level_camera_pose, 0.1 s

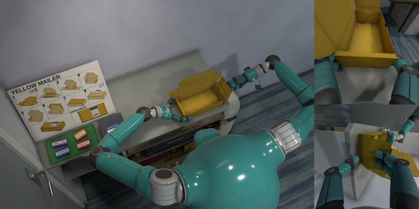R 318 1420 854, -83 47 -31, -40 -88 -26, 34, tips 0 -27 145, 12 25 146, -12 25 146. L 77 1454 758, 81 47 35, 40 0 -92, 105, tips 0 60 146, 12 -64 147, -12 -62 147. Base. Camera 2332, -3 88 47, 100 4 0
R579855464417547469460412474034t500500500i500500500m500500500 L519863439581547535540500408105t500500500i500500500m500500500 B500500500

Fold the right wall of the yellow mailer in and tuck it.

R575855462416543468464410476037t500499500i500501500m500501500 L519864440580547536540500409091t500472501i500511502m500524502
